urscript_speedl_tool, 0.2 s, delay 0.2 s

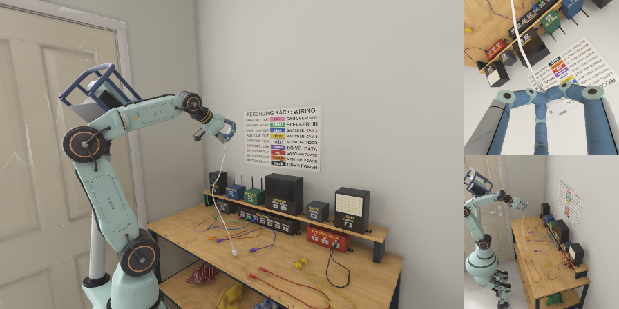R -13 80 996, 55 58 60, 6 -74 66, 5, tips 0 1 132, 15 8 132, -12 6 131. Base. Camera 628, -1 15 99, 100 5 0

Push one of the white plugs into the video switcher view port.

speedl(in_tool([0.138, -0.049, 0.134, 0.28, 0.14, -0.04]), a=5)
rq_move(253)
set_thumb([0.000, -0.008, 0.009])
set_index([0.014, 0.007, 0.009])
set_middle([-0.014, 0.006, 0.010])
set_base([0.000, 0.000, 0.00])
